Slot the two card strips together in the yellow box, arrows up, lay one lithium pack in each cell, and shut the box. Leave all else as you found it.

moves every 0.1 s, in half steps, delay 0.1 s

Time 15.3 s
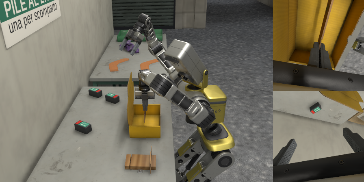C525 R477625648447577463557500418110e524638709 L503702611500600500600500492002e520631543

L500500500
hold
L500514500
L500540500
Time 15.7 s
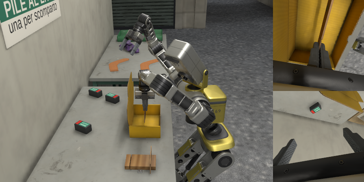C525 R477624648447577463557500418110e524638709 L503702611500600500600500492002e520631543

L500558500
L500562498
L500562500
L500564500
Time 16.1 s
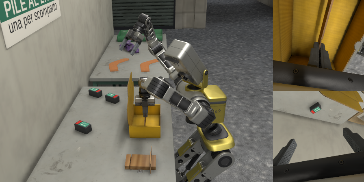C525 R477624648447577463557500418110e524638709 L503714611500600500600500492002e517635544

L500550500
L500528500
L500510500500500500510
hold
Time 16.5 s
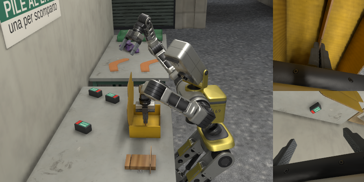C525 R477624648447577463557500418110e524638709 L503723611500600500600500492006e514639546

hold
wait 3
L500462500e515480493
L500426496e525468484
L501432482
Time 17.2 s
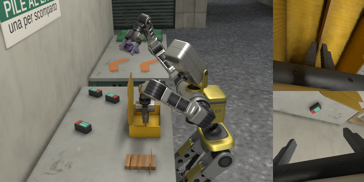C525 R477625648448577463557500418110e524638709 L503720611500600500600500492012e515637546

L501460462500500500514
L501480432
L501488404
L502496392e541508403
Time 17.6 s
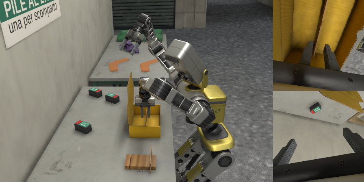C525 R477625648447577463557500418110e524638710 L503710603500600500600500492026e520634535

L502502392e547512405
L504502392
L506504392
L508506392
